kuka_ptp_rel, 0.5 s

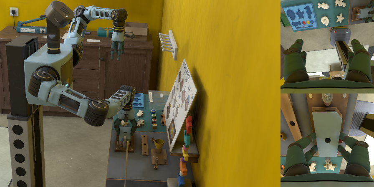R joints 73 17 -89 96 -107 87 71, 420 3 56, 1 0 -100, -99 -13 -1, 49, tips 19 -31 131, 19 34 131, -19 34 131, -19 -32 131. L joints 11 123 22 122 -44 97 -52, 316 292 371, 0 0 -100, 0 -100 0, 112, tips 19 66 131, 19 -66 131, -19 -66 131, -19 66 131. Torso joints 668. Base. Camera 639 -1681 1011, -8 91 -40, 99 12 6

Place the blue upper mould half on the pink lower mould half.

R: PTP_REL {A1 0.38, A2 0.07, A3 0.33, A4 0.02, A5 0.41, A6 0.38, A7 -0.16}
R: GRIP(57.1)
R: SET_thumb({thumb_x 0.3, thumb_y -31.1, thumb_z 8.3})
R: SET_index({index_x 0.0, index_y 46.6, index_z 16.6})
R: SET_middle({middle_x 0.0, middle_y 46.3, middle_z 16.0})
R: SET_ring({ring_x 0.0, ring_y -43.7, ring_z 15.8})
